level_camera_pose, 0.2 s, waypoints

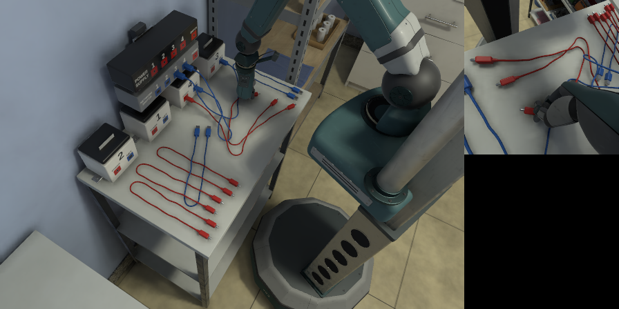R 100 828 837, 18 80 58, -24 60 -76, 0, tips 33 63 109, 20 40 116, 5 40 64. Base. Camera 841, 4 82 56, 100 -5 0
R525707459518580558476560424000t500500500i500500500m500500500 B500500500

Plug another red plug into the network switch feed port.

R526709459518580557476560424000t496493507i500505504
